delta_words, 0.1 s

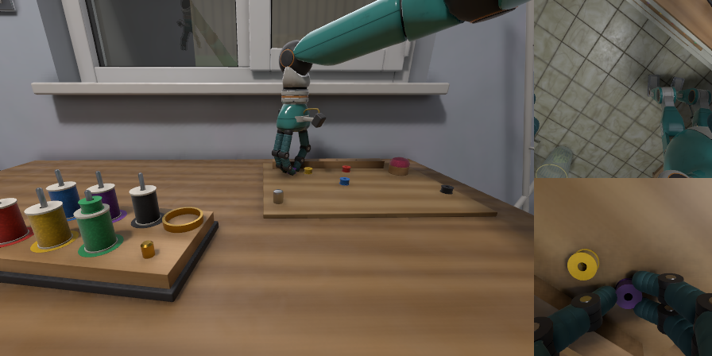R 63 169 551, 1 100 1, -75 1 -67, 11, tips 0 -13 145, 12 15 146, -12 15 146. L -467 -285 -79, 0 100 0, 83 0 56, 126, tips 0 75 145, 12 -74 147, -12 -74 147. Base. Head -34 20. Camera 195, 0 34 94, 100 0 0

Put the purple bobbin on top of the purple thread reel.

R up 5 tipaway 0 close 11t500509496i500493498m500493498 L right 0 B500500500 E500500
